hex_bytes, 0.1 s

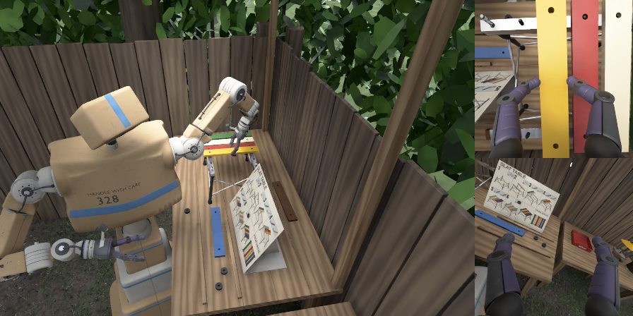R -326 859 628, 95 22 21, 28 -39 -88, 126, tips 0 -74 146, 0 74 147. L -23 908 1295, -40 91 -6, -17 0 99, 42, tips 0 29 146, 0 -30 146. Base. Camera 1151, 1 60 80, 100 -1 0

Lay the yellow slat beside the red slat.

8008008008008008000008008008008008008007F27FB81C800800800C80800800800800800800800800800
